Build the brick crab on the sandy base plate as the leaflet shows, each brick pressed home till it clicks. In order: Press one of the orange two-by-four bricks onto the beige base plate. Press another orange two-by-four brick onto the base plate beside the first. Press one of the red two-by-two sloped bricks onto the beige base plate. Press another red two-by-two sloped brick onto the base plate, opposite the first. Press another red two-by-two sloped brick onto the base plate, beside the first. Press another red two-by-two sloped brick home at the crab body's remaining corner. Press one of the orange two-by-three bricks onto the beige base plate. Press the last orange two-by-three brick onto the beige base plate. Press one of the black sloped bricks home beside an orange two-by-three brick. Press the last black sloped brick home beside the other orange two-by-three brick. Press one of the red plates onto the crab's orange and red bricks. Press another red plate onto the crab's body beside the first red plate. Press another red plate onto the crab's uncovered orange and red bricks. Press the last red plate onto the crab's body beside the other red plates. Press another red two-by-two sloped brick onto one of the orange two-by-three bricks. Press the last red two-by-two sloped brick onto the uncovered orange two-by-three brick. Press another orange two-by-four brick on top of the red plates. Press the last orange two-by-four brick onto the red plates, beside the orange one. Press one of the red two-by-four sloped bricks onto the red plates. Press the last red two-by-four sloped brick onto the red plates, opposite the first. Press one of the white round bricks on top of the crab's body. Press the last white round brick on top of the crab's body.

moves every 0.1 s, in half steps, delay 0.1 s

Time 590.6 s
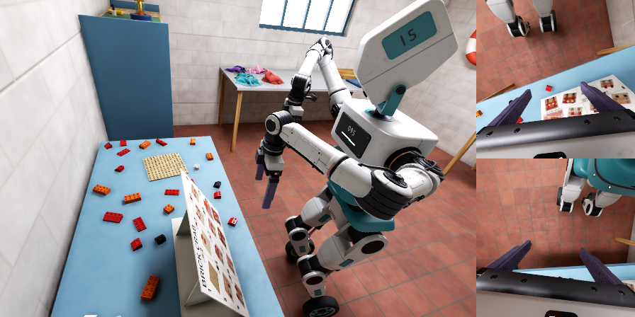C535 R570632488500600500510500400128e602541552 L536636397500600500510500401128e585577341

hold
L505498493
L508492480
L518484460
L530476435
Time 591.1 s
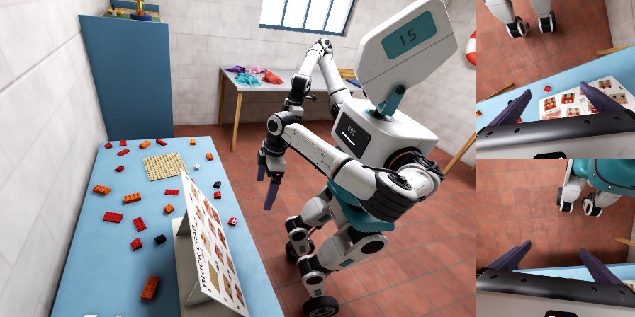C535 R570632488500600500510500400128e602541552 L538635392500600500510500401128e588576337

L538468417
L545464407
L544464403
L544464403
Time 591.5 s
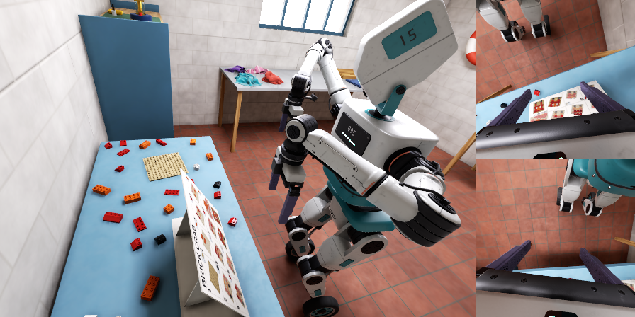C535 R570632488500600500510500400128e602541552 L547627372499600500510500401128e602577323

L543466408e567500458
L540466414e564500465
L531474433
L522484455
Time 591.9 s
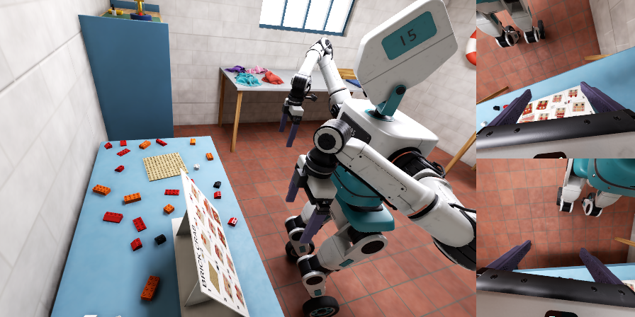C535 R570632488500600500510500400128e602541552 L556620354499600501510501401128e616578315

L510492478
L502498491
L500500498
hold
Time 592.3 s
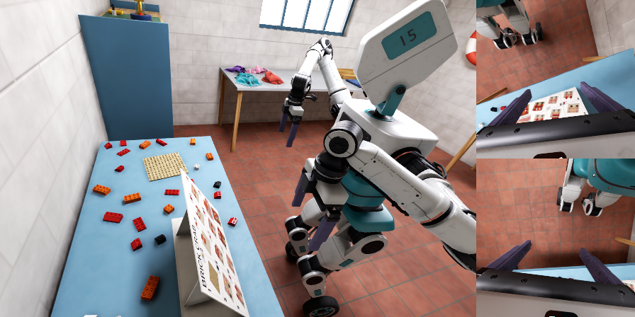C535 R570632488500600500510500400128e602541552 L557619351500600500510500401128e617578315

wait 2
R497498505500502500500
R494494509500504502500
R489492515499506504500
R486490521499508504500e519500513
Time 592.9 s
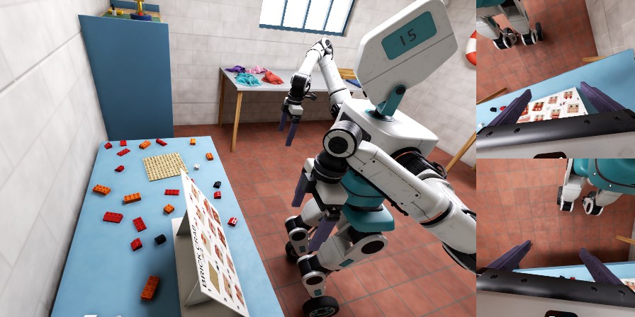C535 R568631490498600500507500400128e604542553 L557619351500600500510500401128e617578315

R483486528499510504500e525498511
R480482533499510506500e530500516
R479480539499512506500e533504522
R478478545499516506500e537508523
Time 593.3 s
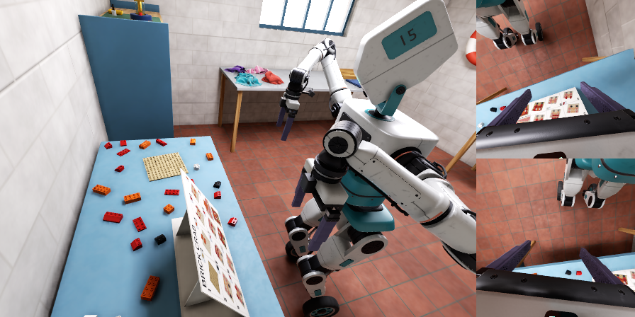C535 R564627497494600499499499400128e611542558 L557619351500600500510500401128e617578315

R477476549498516509500e540512527
R480476551496516509500e542516528
R482478555495518507500e545520530
R485480558495518505500e545524530
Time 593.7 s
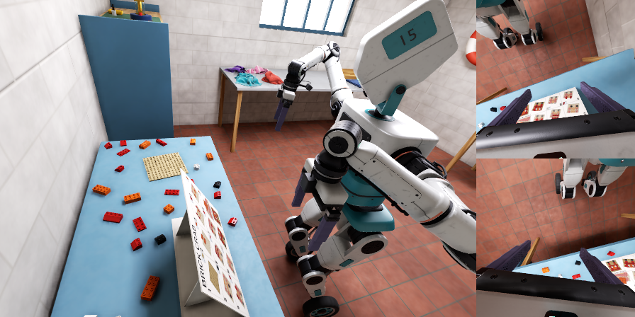C535 R559622509488599496486494401128e620546564 L557619351500600500510500401128e617578315

R487480558493518505500e545528530
R491484557491518506500e543536532
R495490554491516504500e539542531
R496494552488514502500e535546530
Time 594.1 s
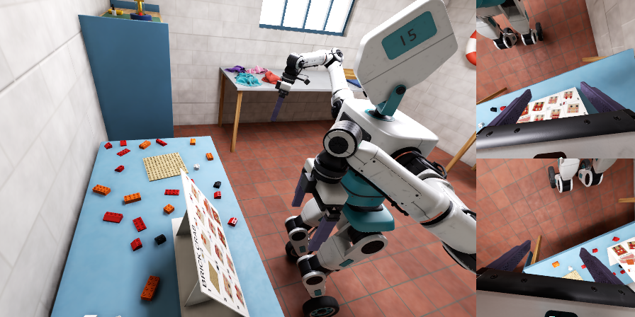C535 R557618521483598490473486405128e630555572 L557619351500600500510500401128e617578315

R497500547488514502500
R498506539486512503500
R498510531485508499500e513560524
R497514525487504498500e504558520
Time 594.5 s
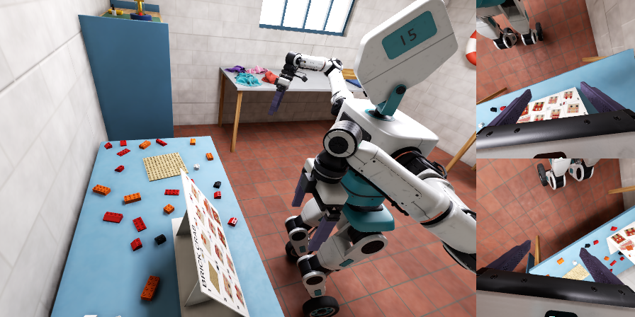C535 R557619530481596480466474410128e635568578 L557619351500600500510500401128e617578315

R495518515487500498500e497558517
R495520507487498496500e487562515
R492522500489494496500e476564513
R490522490489490496500e469556508
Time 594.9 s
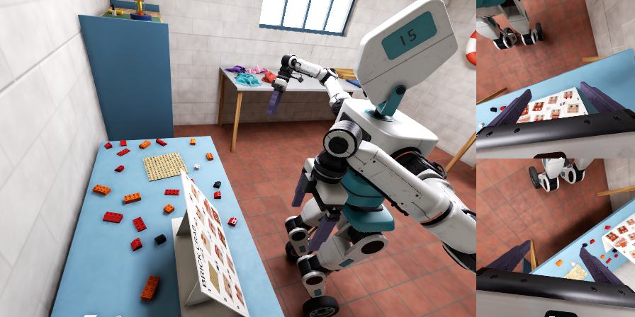C535 R555623532483594470467465412128e633582582 L557619351500600500510500401128e617578315

R487520484491490496500e460548504
R486518480495488495500e455542501
R485514476497484496500
R483512475500482498500e448530494
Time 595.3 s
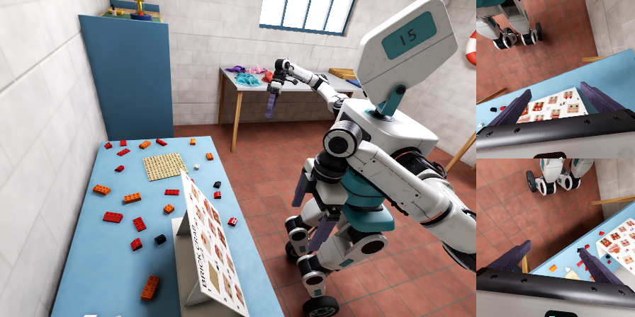C535 R552627528490592463475462411128e623591582 L557619351500600500510500401128e617578315

R482508473504482497500e445518491 Le500498502
R483504475505482497500e445508489
R480500473510480498500e442498485 Le502498500
R481498477512482498500e448490484 L500500500e504498499
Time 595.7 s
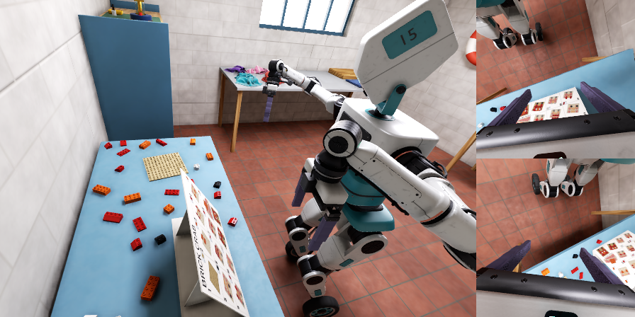C535 R548628522497594466487466407128e611594579 L557619351500600500510500401128e617577315

R484494483512484500500e454486483 Le500502500
R485492487513484502500e460484482
R485490489515486501500e464478483
R486486493516488501500e466474482
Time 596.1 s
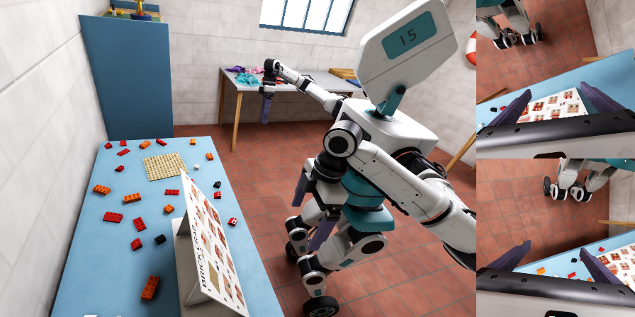C535 R545627519501597476499476403128e601590575 L557619351500600500510500401128e617578315

R487484496516490501500e470470482
R488486500515492501500e476472484
R488484502515492501500e481472485
R491484504515492501500e483472485
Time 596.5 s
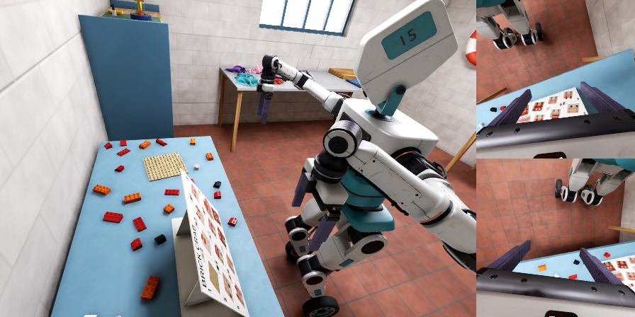C535 R542623519501599488506488401128e595583571 L557619351500600500510500401128e617577315

R493484504513494502500e485478487
R493486504511496502500e490480490
R495488505511498502500e495482493
R497490505509498502500e495486493
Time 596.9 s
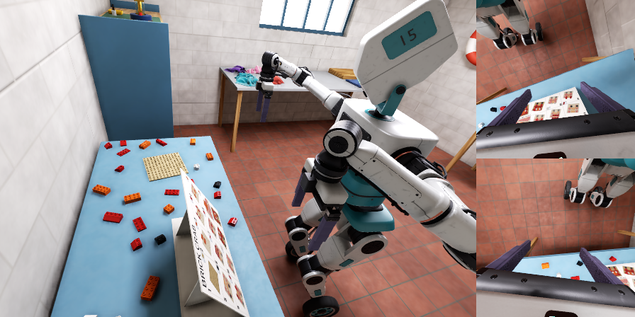C535 R540620520500600497509497400128e593578569 L557619351500600500510500401128e617578315

R496492503506498501500e497488495
Re497494496
hold
R500500500
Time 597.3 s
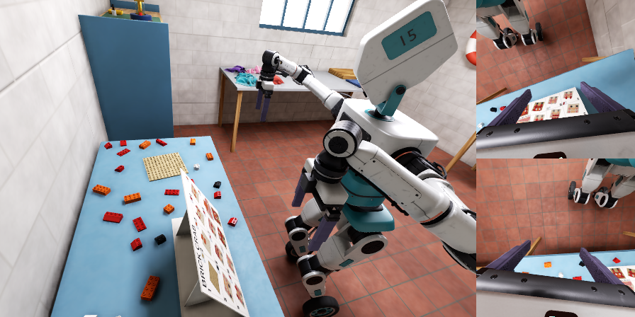C535 R540619520500600500510500401128e592577568 L557619351500600500510500401128e617578315

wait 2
B501500498
B506500491
B514500479
B524499466
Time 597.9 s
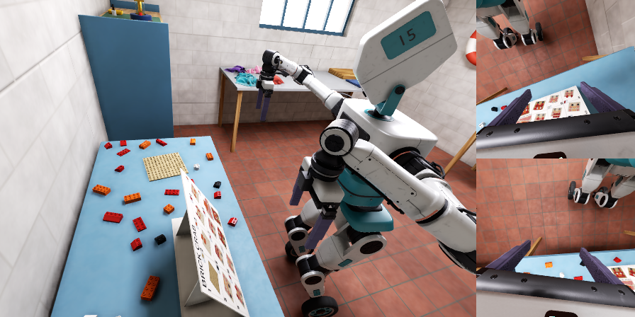C535 R540619523500600500507500400128e593577569 L552619354500600500507500400128e611578316

R497502503 L495502503 B532499454
B538498444
R501500502500502500500 L498500501500502500500 B543497436
B547497431
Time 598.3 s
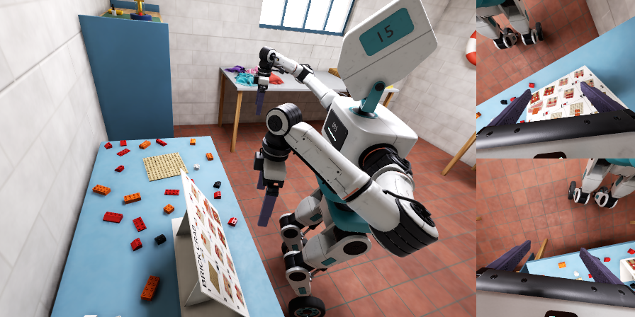C535 R538619541500600500490500401128e599577578 L521619372500600500490500401128e573578325

R501502502 L499500503 B549497428
B549497428
B548497430
B544497434
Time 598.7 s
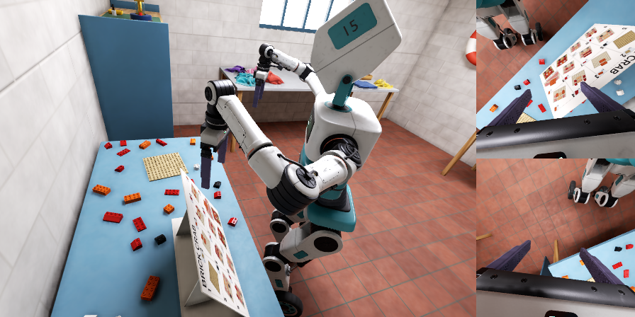C535 R540619565500600500468500405128e607577587 L485619404500600500468500405128e525578346

B540497441
B534498450
B526499460
R499498499 B518500472
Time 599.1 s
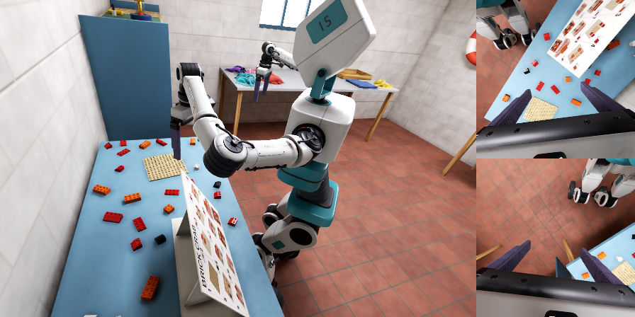C535 R545619581500600500453500412128e615577592 L465619431500600500453500412128e495578367

L501498496 B509500486
L501500496 B503500498
R500500497 B501500508
R500500497500498500500 L501500499 B503500516
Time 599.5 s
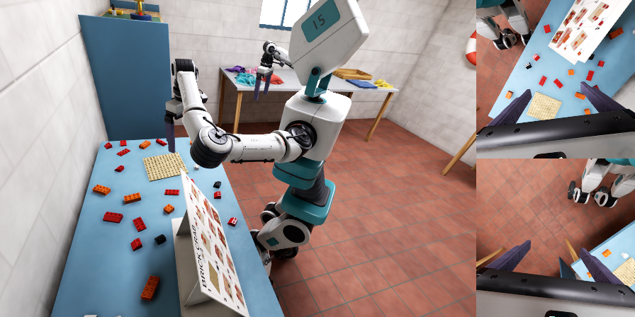C535 R544619583500600500451500413128e614577593 L463619434500600500452500413128e492578370

B505500524
R497500500 L499500499500498500500 B507500532
B508500540
B510501547
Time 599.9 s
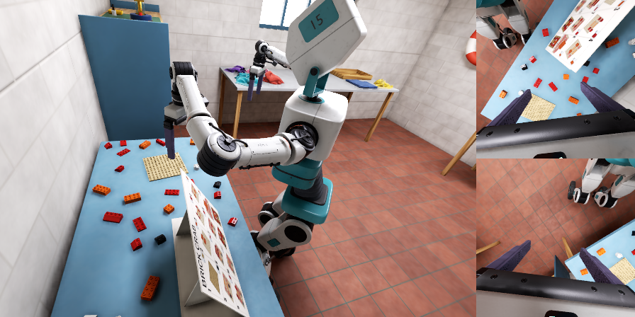C535 R530619579500600500461500408128e599577595 L463619422500600500461500408128e499578361

B511501553
R497500500 L499502498 B512501559
B513500565
L502500499 B514501569
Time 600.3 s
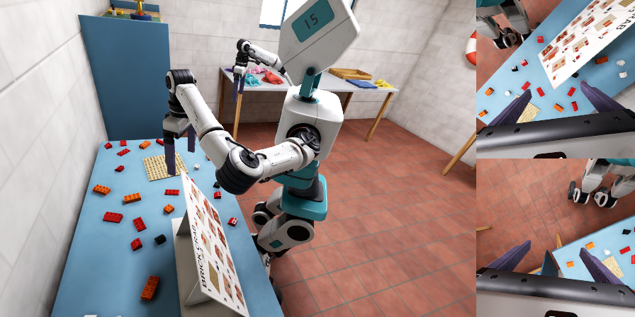C535 R504619567500600500478500402128e568577595 L467619401500600500478500402128e513578347

B515501573
R499500498 B515501576
L499500498 B516501578
B516501579
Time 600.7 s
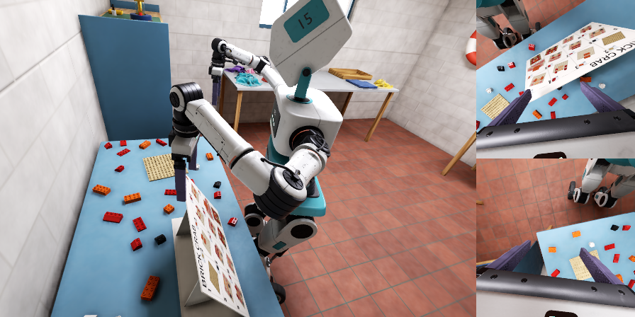C535 R475619545500600500502500400128e531577588 L478619375500600500502500400128e535578333

B516501580
B516501580
B516501579
B515501576
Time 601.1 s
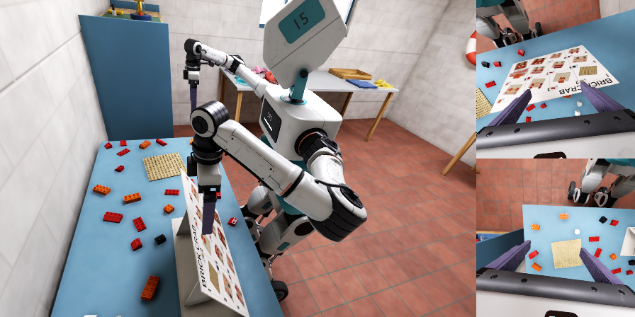C535 R450619515500600500527500404128e494577570 L495619351500600500527500404128e561578325

B514502573
B514501569
B513501565
B512501559
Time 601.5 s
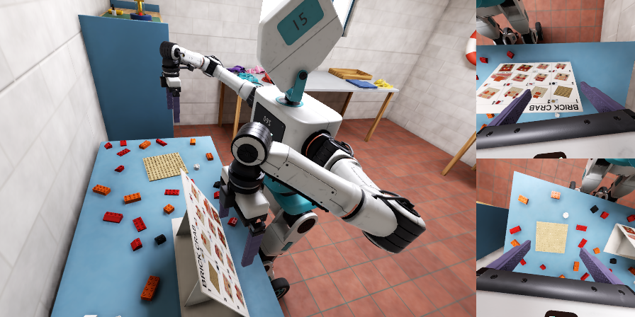C535 R436619484500600500547500412128e466577548 L515619334500600500547500412128e585578323

B511500553
B509500547
R499500502 B508500540
R501500503 L499500502 B506500532
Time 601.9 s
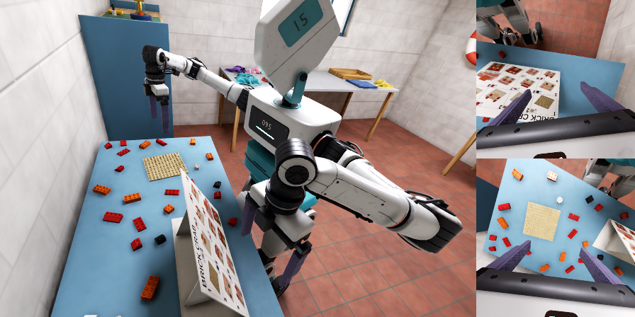C535 R430619462500600500559500420128e450577529 L531619325500600500559500420128e602578325

B505500525
B503500517
R499500502 L497500501 B502500508
hold
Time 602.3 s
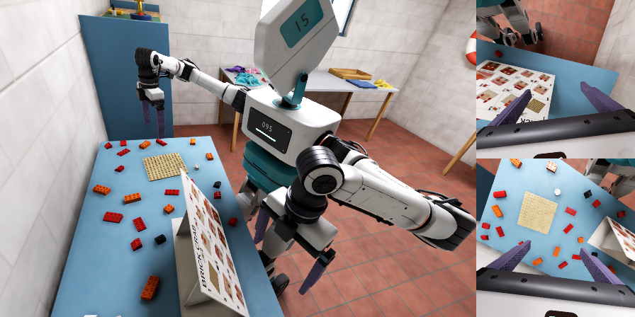C535 R428619454500600500564500423128e445577522 L537619323500600500564500423128e607578326

hold
hold
hold
hold
E497500
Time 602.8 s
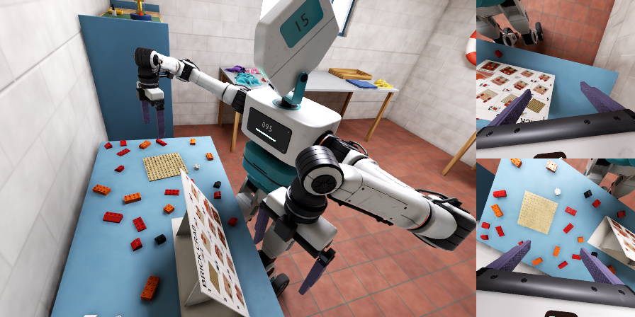C535 R428619454500600500564500423128e445577523 L536619323500600500564500423128e607578326

E479500
E450500
E421500
E408500
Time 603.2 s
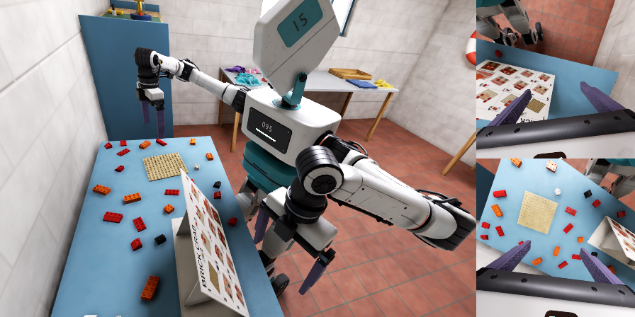C535 R428619454500600500564500423128e445577523 L536619323500600500564500423128e607578326

E415500
E442500
hold
hold
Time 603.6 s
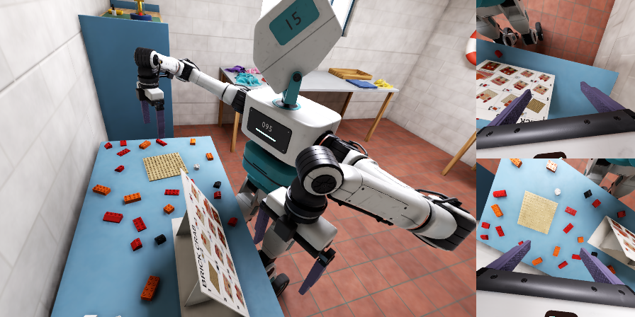C535 R428619454500600500564500423128e445577523 L536619323500600500564500423128e607578326

hold
hold
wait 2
R495514494500500500460
R489532485500502500460
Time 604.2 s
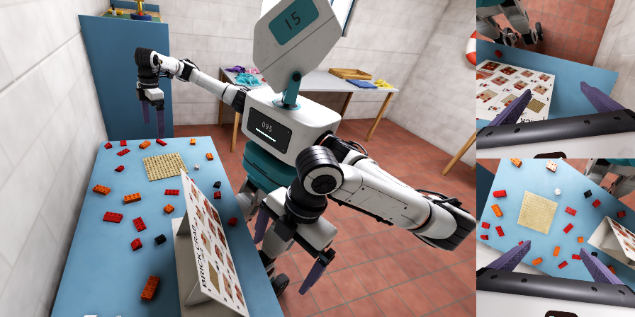C535 R428619454500600500564500423128e445578522 L536619323500600500564500423128e607578326

R477556474500504500460
R470580463500506500500
R466594457500508500500
R461600453498510502460
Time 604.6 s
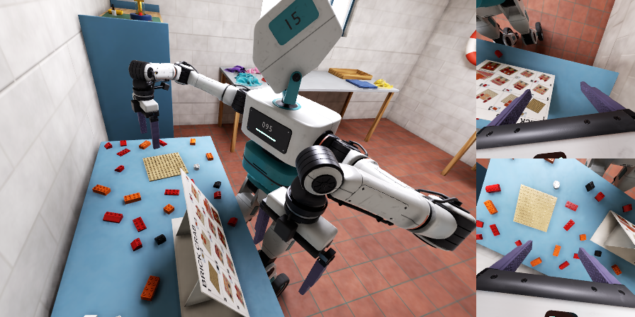C535 R423634447501600501561500421099e442582516 L536619323500600500564500423128e607578326

R461602453498512502472e486522461
R461602453498512502500
R461600453498510502500
R464600455498510502500
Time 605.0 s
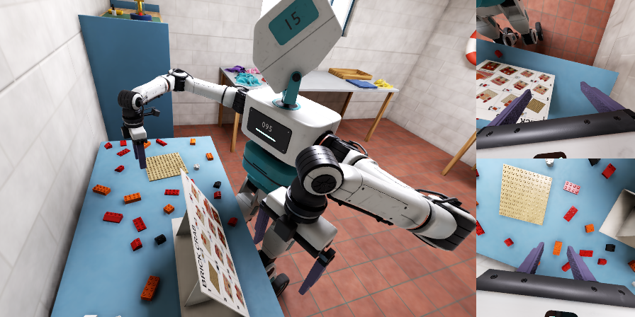C535 R414657437501600500554500416060e439588506 L536619323500600500564500423128e607578326

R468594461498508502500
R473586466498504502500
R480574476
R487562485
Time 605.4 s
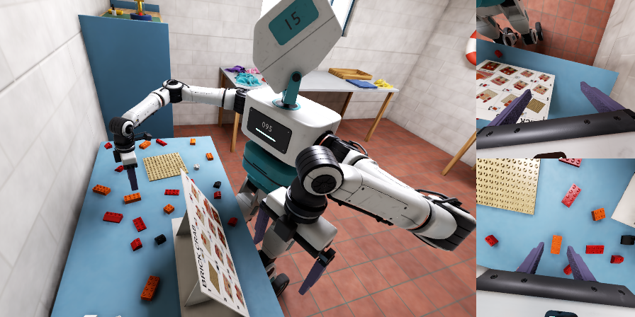C535 R408677429501600500550500414060e438597495 L536619323500600500564500423128e607578326

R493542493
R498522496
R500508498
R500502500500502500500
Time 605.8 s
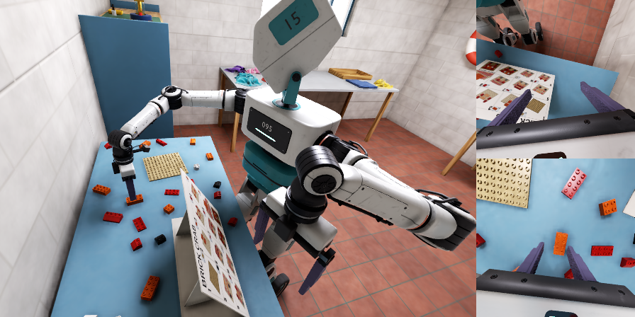C535 R407685427500600500550500414060e438600493 L536619323500600500564500423128e607578326

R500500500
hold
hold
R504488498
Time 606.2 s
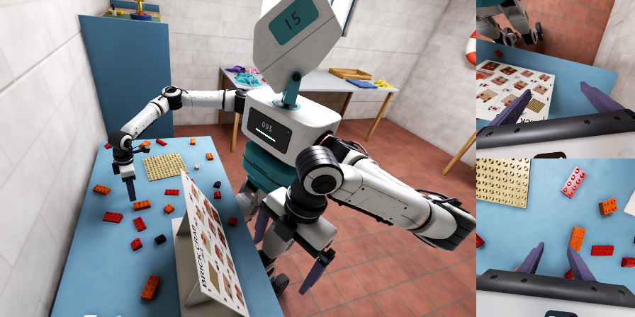C535 R407685427500600500550500413060e438600493 L536619323500600500564500423128e607578326

R511476491500500500492
R534470477500506500500
R555476463500510500500
R549500465500508500500
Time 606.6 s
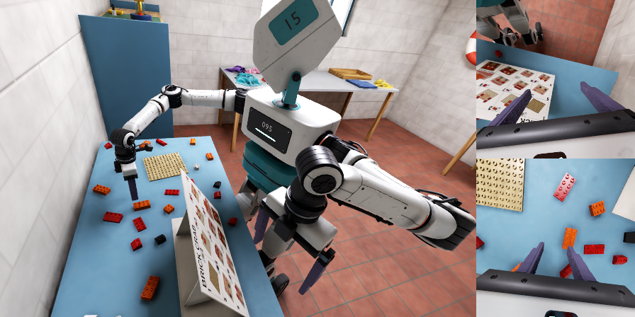C535 R414680422500600500546500411053e438597492 L536619323500600500564500423128e607578326

R532526477500504500500
R515530491
R504520498
Re500498496
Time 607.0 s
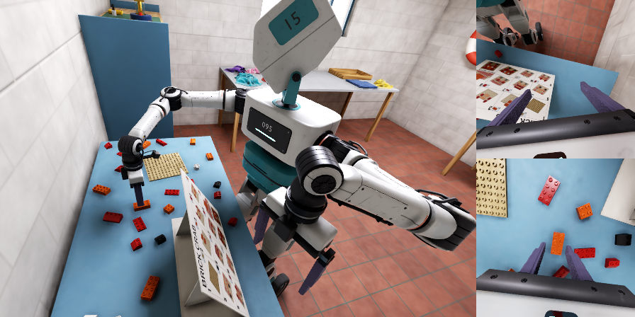C535 R418685419500600500544500410052e438599490 L536619323500600500564500423128e607578326

R500504500
hold
hold
hold
R504500498
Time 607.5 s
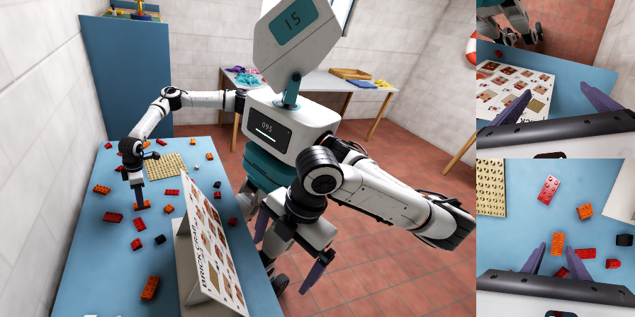C535 R418685419500600500544500410052e438599489 L536619323500600500564500423128e607578326

R506500497
R506500495
R506500495
hold
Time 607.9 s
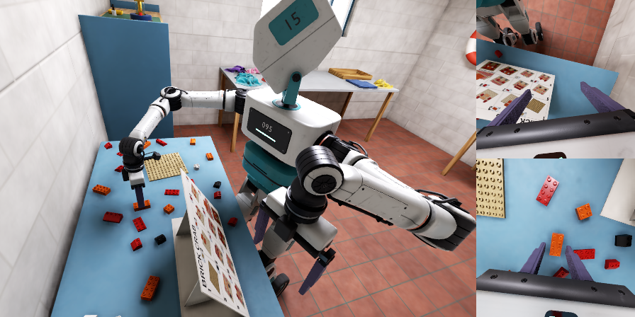C535 R419685418500600500544500410052e438599489 L536619323500600500564500423128e607578326

hold
hold
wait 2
R502510500500502500494
R502522500
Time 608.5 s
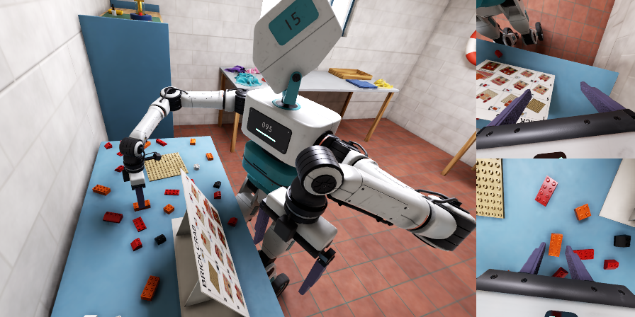C535 R420686418500600500544500410052e438599489 L536619323500600500564500423128e607578326

R500528502
R498526500
R500518500
R500506500500500500460
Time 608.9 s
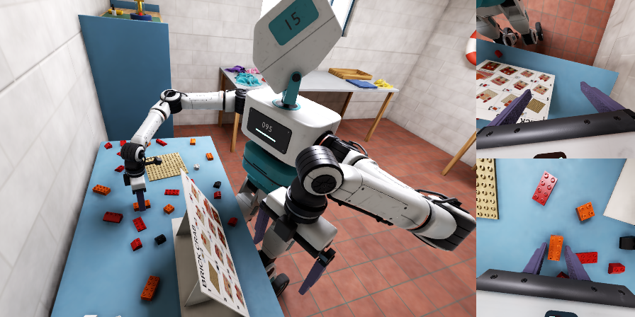C535 R420691418500600500544500410046e438602488 L536619323500600500564500423128e607578326

R500500500500500500460
R500500500500500500469
hold
R500496500
R500478500
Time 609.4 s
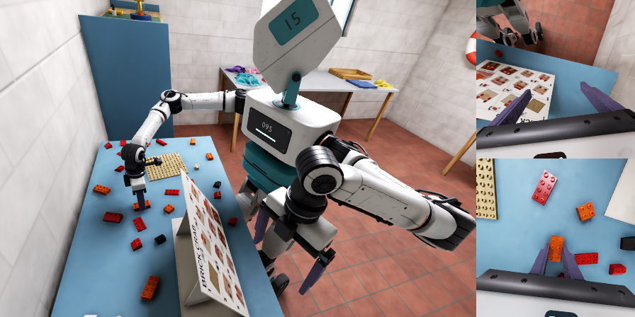C535 R420691418500600500544500410031e438602488 L536619323500600500564500423128e607578326

R498456504500502500500
R496444526500512500500
R493442553500526500500
R488462584500550498500
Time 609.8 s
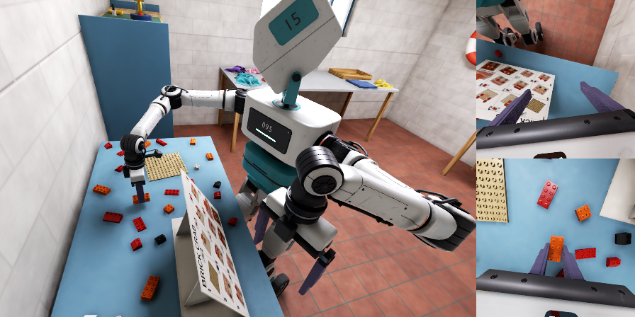C535 R419680424499600499534500406031e438596496 L536619323500600500564500423128e607578326

R486484604500572498500
R486496608500584498500
R486498606502590498500e520490586
R486500604502590498500
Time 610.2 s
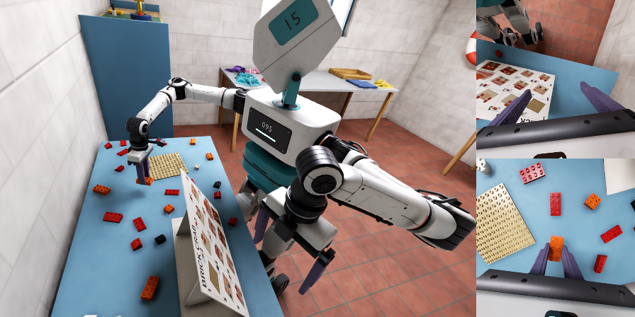C535 R416678448500600499473499404031e441595517 L536619323500600500564500423128e607578326

R486502602502590500500
R486504606502586500500
R486506606500576500500
R487514596500556500500
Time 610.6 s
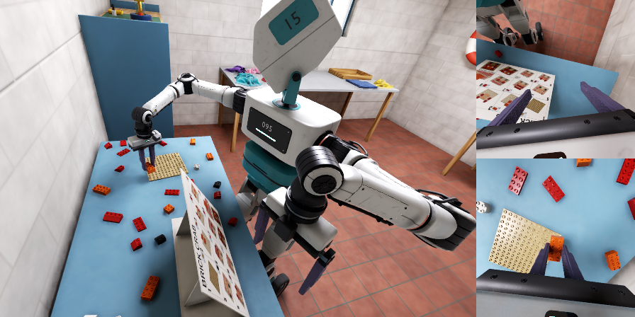C535 R412678471500600499420499440031e450595535 L536619323500600500564500423128e607578326

R489524579500534500500
R493536549502516500500
R496542518
R498532502
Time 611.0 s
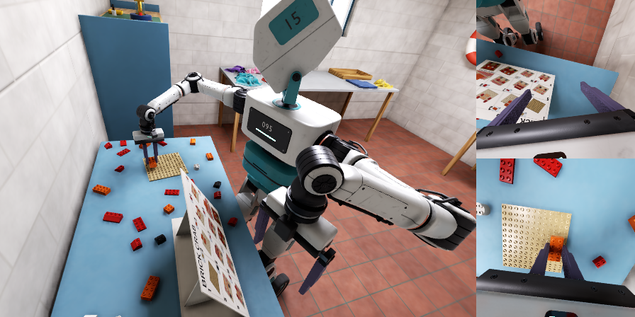C535 R411686483500600500411500454031e453596541 L536619323500600500564500423128e607578326

R500516500
hold
hold
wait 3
R498508500
